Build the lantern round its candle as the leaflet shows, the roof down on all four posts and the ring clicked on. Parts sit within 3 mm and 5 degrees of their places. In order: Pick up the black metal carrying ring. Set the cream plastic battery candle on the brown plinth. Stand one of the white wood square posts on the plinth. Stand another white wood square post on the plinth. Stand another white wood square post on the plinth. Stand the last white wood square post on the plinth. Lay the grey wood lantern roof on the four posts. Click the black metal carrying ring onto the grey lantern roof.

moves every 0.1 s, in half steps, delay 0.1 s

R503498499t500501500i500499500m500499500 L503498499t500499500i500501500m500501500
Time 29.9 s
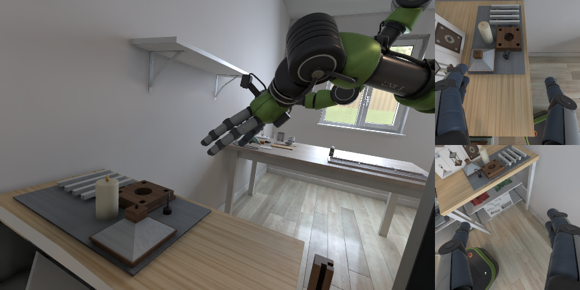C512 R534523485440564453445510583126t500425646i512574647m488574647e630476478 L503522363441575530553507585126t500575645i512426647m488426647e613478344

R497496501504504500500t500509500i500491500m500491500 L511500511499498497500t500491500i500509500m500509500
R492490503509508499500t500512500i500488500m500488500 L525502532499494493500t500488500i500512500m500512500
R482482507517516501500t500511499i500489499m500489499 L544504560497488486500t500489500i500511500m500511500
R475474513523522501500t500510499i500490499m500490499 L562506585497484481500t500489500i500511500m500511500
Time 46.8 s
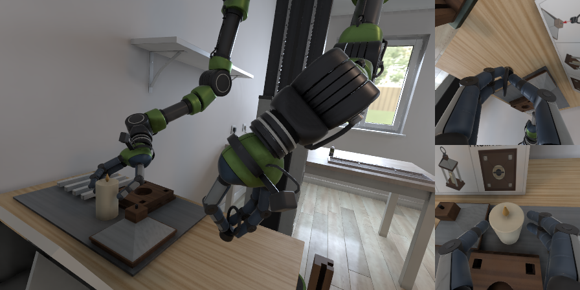C512 R434560372470557424407498535062t500460645i512539647m488539647e492482467 L504546325488596526404496471004t500510645i512488648m488489647e575469385

Rt500505500i500495500m500495500
Rt500505500i500495500m500495500
Rt500505500i500495500m500495500
Rt500505500i500495500m500495500
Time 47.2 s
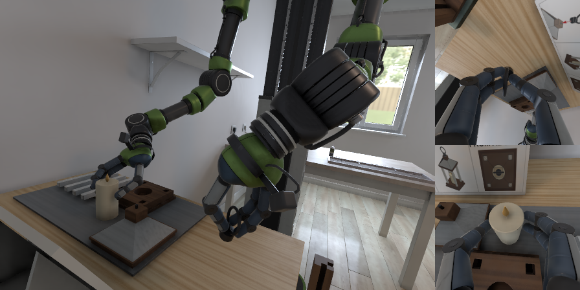C512 R434560372470557424407498535050t500466645i512533647m488533647e492482467 L504546325488596526404496471004t500510645i512488648m488489647e575469385

Rt500505500i500495500m500495500
Rt500501500i500499500m500499500
Rt500513497i500491498m500491498
Rt500525491i500481495m500481495
Rt500533486i500474492m500474492
hold
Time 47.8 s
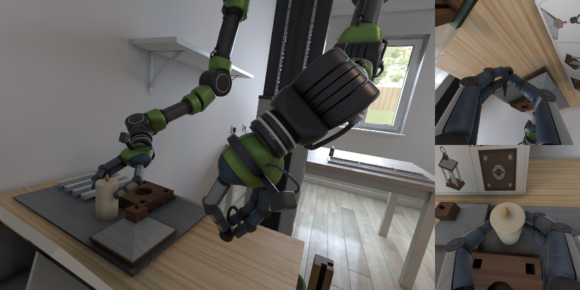C512 R434560372470557424407498535042t500471644i512531647m488531646e492482467 L504546325488596526404496471004t500510645i512488648m488489647e575469385

Ri500472491m500472491
Rt500530488
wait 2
R502476501
R503454503500498500500
R507432514500492500500
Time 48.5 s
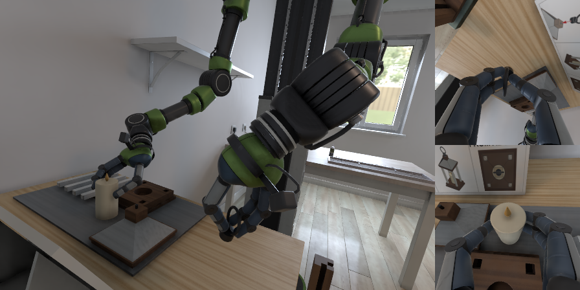C512 R434559372470557424407498536042t500471644i512531646m488531646e492482467 L504546325488596526404496471004t500510645i512488648m488489647e575469385

R514422530499484502500
R523422549499472502500
R535434567501466503500
R547456585501464503500
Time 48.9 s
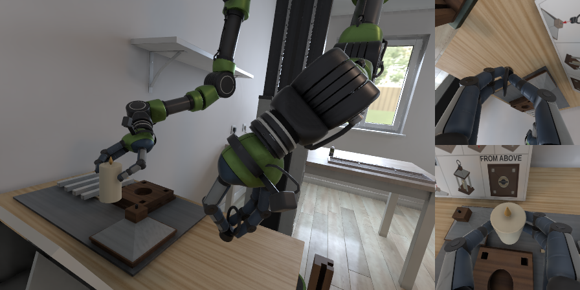C512 R436547376477557421404498526042t500471644i512531646m488531646e498483472 L504546325488596526404496471004t500510645i512488648m488489647e575469385

R556480593501466503500
R558508589502466501500
R552528576500468500500
R538542553500476500500
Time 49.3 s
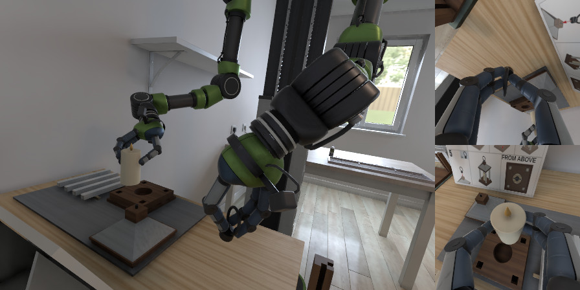C512 R443544389490557419401496510042t500471644i512531646m488531646e503484476 L504546325488596526404496471004t500510645i512488648m488489647e575469385

R524546532
R512532514500492500500
hold
hold
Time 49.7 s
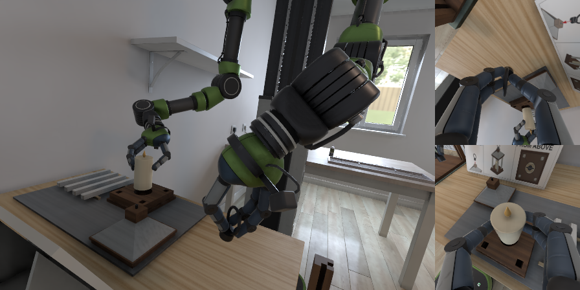C512 R448550395498557418400497499042t500471644i512531646m488531646e502484476 L504546325488596526404496471004t500510645i512488648m488489647e574469385

hold
hold
R502508501501502498500
R502518501
R502524501
